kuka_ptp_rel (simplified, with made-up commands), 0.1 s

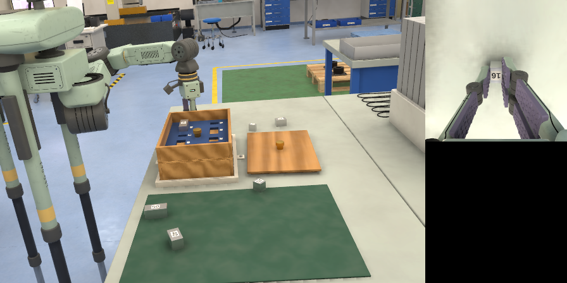R joints -102 101 73 129 70 96 130, 512 201 879, 0 0 -100, -34 94 0, 15. Torso joints 578. Base. Camera 654 -1160 1357, -5 92 -38, 100 3 -8

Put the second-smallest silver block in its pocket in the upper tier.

PTP_REL {A1 0.05, A2 0.81, A3 -1.68, A4 -0.80, A5 -1.60, A6 0.95, A7 0.18}
GRIP(8.7)
